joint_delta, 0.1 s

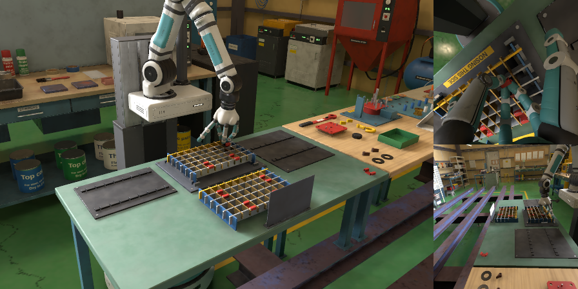R joints -24 13 138 5 36 19, 344 143 72, -13 0 -99, 99 0 -13, 8, tips 0 -13 147, 98 -32 141, 7 9 147, -7 9 147, -101 -33 139. Torso joints 721. Base. Camera 1483 -751 703, -73 55 -41, 59 81 3

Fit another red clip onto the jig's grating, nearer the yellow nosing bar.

R501500501502496500492t500506497i500500500m499496498r502494497l499500500 B500500500
